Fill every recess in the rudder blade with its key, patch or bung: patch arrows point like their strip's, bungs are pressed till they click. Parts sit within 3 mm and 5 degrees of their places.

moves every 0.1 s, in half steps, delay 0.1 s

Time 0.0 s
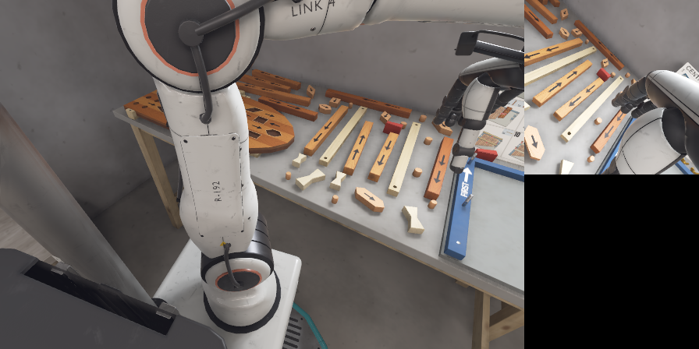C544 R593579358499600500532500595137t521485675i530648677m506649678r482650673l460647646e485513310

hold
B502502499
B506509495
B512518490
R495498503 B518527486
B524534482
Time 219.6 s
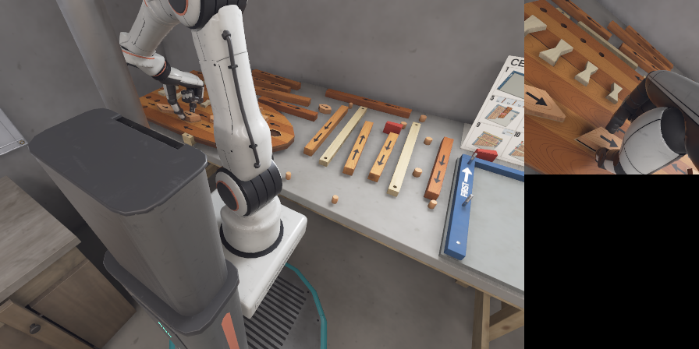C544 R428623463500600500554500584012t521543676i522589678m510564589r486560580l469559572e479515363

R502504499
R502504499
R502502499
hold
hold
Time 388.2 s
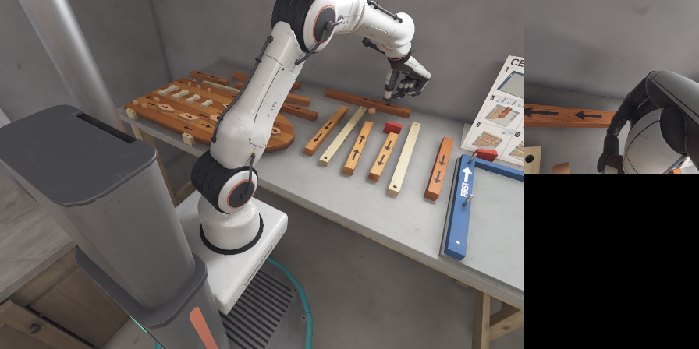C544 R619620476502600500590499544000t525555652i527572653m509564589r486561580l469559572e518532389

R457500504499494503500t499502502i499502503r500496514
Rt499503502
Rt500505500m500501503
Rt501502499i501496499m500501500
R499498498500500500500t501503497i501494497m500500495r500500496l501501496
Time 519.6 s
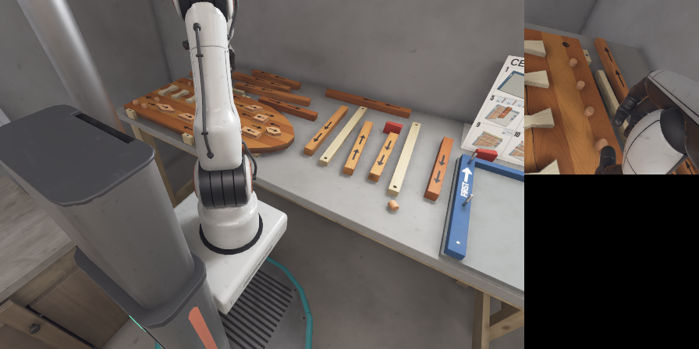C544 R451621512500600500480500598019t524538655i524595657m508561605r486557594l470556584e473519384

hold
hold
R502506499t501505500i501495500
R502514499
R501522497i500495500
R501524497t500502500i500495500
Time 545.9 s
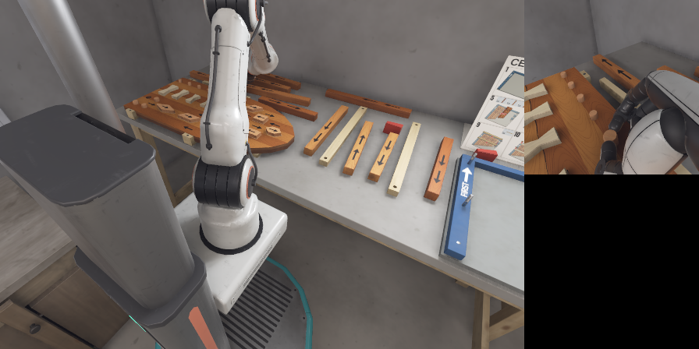C544 R450629512437577493488500599008t525545654i526584657m509564589r486561579l469560572e484526398

Rt500498500i500502500
Rt500498500i500502500
Rt500493501i499508500m500499503r500499502l500499502
Rt499491500i498512499m500498509r500496505l500498505
R501496497t499494500m500497511r500497509l501496506
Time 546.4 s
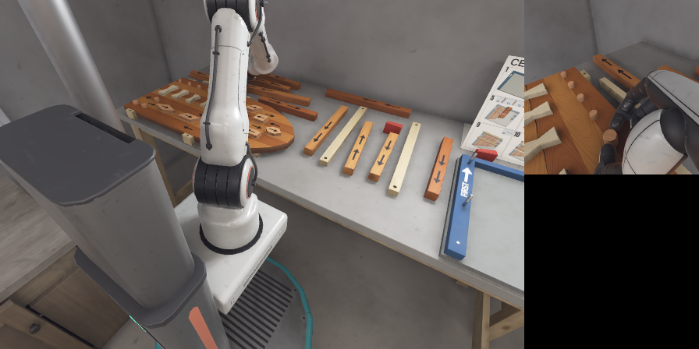C544 R450629512437577492488500599016t525540655i525591657m509564591r486560581l469559573e484526398

Ri499504500m500499510r500500506l501498507
Rm500500507r500500504
Rr500500503l500501504
Rm500500502r500500503l500500502
Rm500500501r500500503l501500502
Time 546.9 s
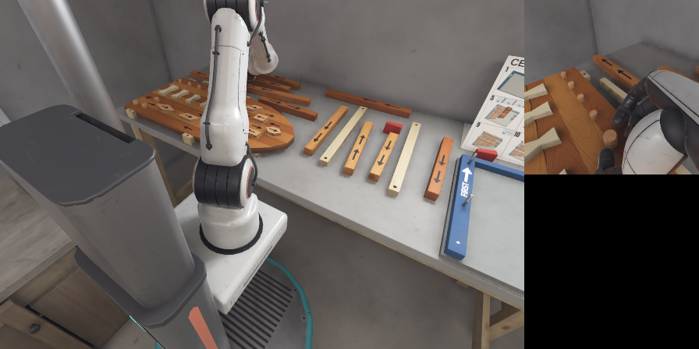C544 R450629512437577492488500599023t524535655i524597657m509562604r486558590l469557582e484526398

Rr500500503
Rr500499502l501499502
hold
Rr500499501
R501496497
R501490497
R501482497
R499476498501500497500
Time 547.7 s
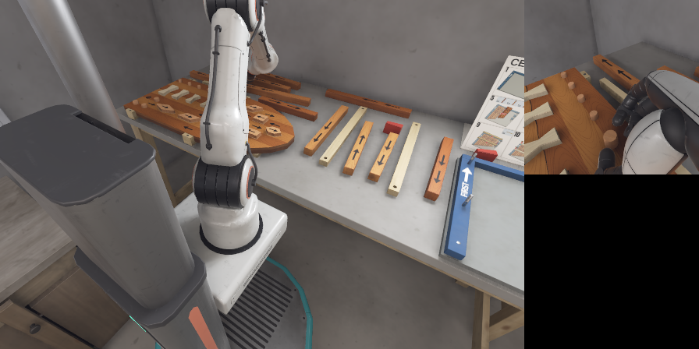C544 R450629512437577492488500599023t524535655i524597657m509562605r486557594l470555585e484526398

R499474498502500492500
R498472497503498482500
R497470495503498475500
R495474496503500467500
R496480498503500465500
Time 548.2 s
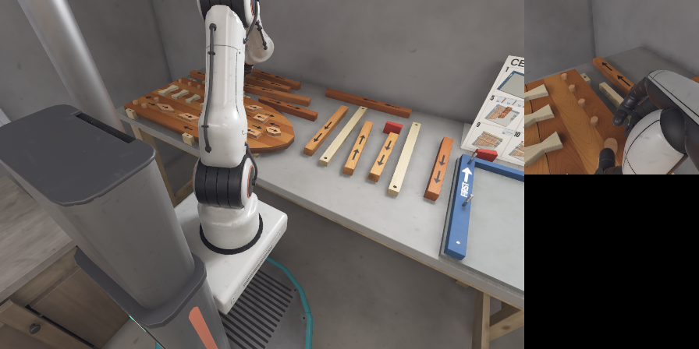C544 R450623512445583493488500599023t524535655i524597657m509562605r486557594l470555585e482522392

R496484498505500463500
R496488498507500462500
R495492496507498462500
R495496496505498463500
R496498498505500466500
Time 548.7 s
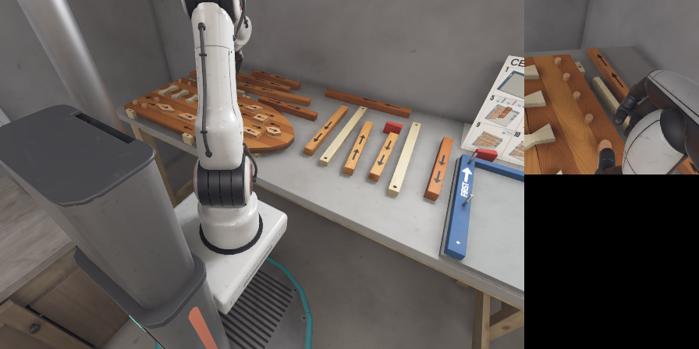C544 R451620512478597497488500599023t524535655i524597657m509562605r486557594l470555585e476519385

R496498498505500471500
R498498497503498479500
R501498497
R501498497500500496500
hold
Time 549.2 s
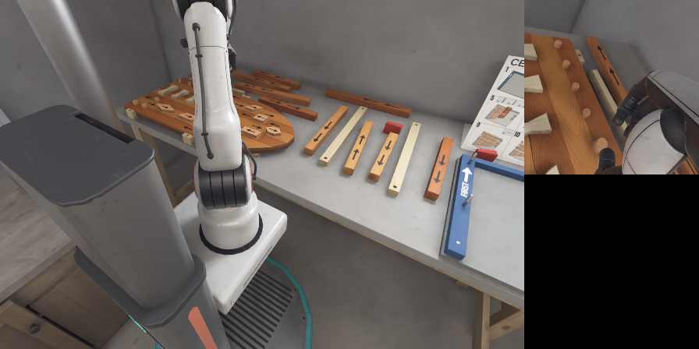C544 R451620512499600500488500599023t524535655i524597657m509562605r486557594l470555585e473518383

hold
R502498499
Ri500501500
R501498497500498500500
R501498497500494500500
R499498498500490500500
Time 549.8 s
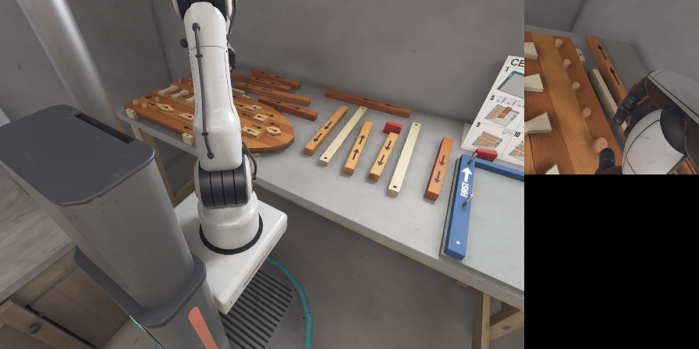C544 R451620512500600499487501599024t524535655i524598657m509562605r486557594l470555585e473519383

R499502498500490500500
R501504497501492502500
R501504497501494502500
hold
hold
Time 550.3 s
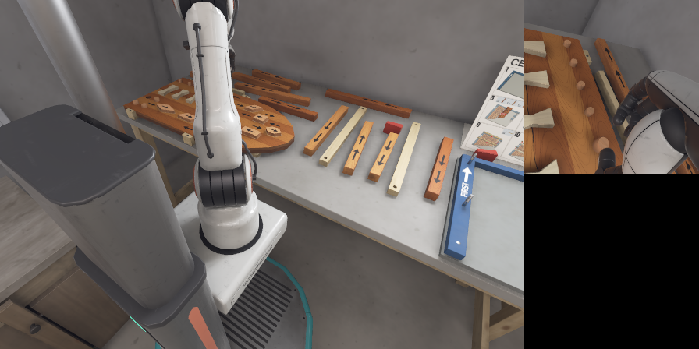C544 R451621512500600500479500598024t524535655i524598657m509562605r486557594l470555585e473519384

R501498497
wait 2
R501506497t500503500i500497500
R501514497t501506500i501495500
R502522496i501495500
R502524496t500503500i501495500
R501520497i501495500
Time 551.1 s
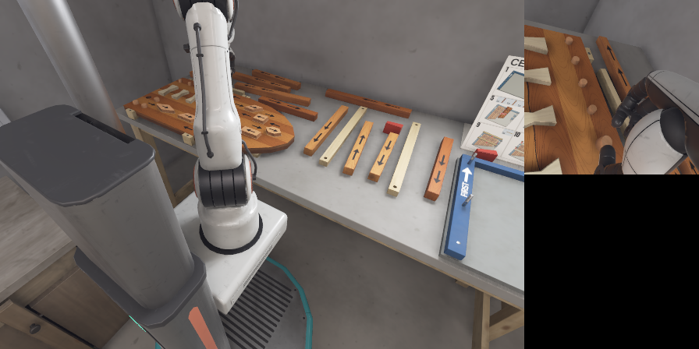C544 R451623512500600500479500598018t524539655i524594657m509562605r486557594l470555585e473519385

R501514497t500501500i500495500
Rt500502500i500495500
Rt500503500i500495500
Rt500504500i501495500
Rt500504500i501495500
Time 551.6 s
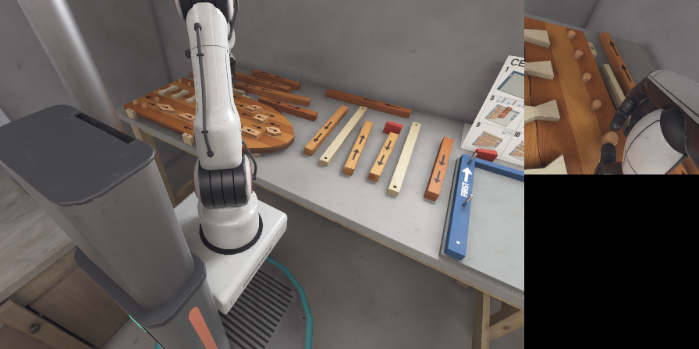C544 R451627511500600500479500598010t524543655i525586657m509562605r486557594l470555585e473520386

Rt500504500i501495500
Rt500500499i500499499
Rt500503498i500496498m500500499r500501498l500500499
Rm500500496r500500496l500501497
Rt500505498i500495498r500500496l501500496
